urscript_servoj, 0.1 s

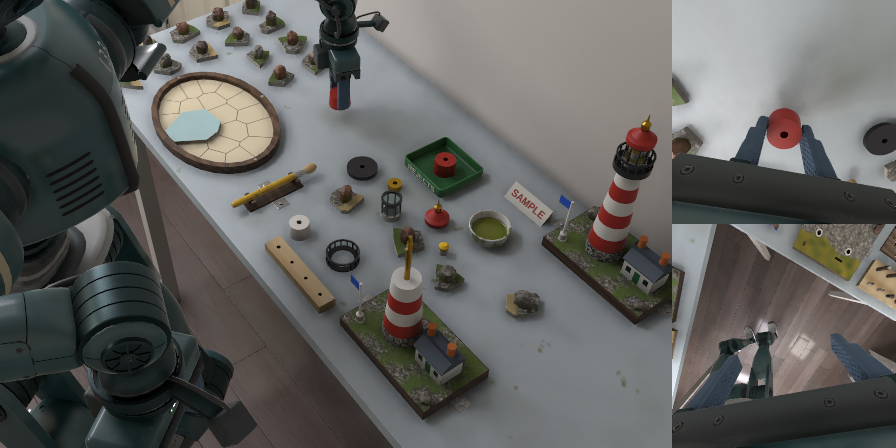R joints -7 123 19 118 -56 83 -146, 347 -332 1176, 0 0 -100, 0 -100 0, 110. L joints 67 99 -105 93 -88 53 24, 256 586 853, 0 0 -100, 52 -86 0, 39. Torso joints 461. Base. Camera 583 -626 1850, -18 66 -73, 97 26 -1
servoj([-0.1151, 2.1510, 0.3276, 2.0636, -0.9778, 1.4530, -2.5532]) # right
rq_move(0) # right
servoj([1.1767, 1.7264, -1.8284, 1.6280, -1.5406, 0.9242, 0.4267]) # left
rq_move(164) # left
set_torso([0.461])
set_base([0.000, 0.000, 0.0000])

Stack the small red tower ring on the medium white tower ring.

servoj([-0.1157, 2.1509, 0.3275, 2.0633, -0.9782, 1.4521, -2.5536]) # right
servoj([1.2301, 1.7343, -1.7694, 1.7774, -1.6277, 1.0413, 0.5951]) # left
rq_move(177) # left
set_base([0.000, 0.000, 0.0001])
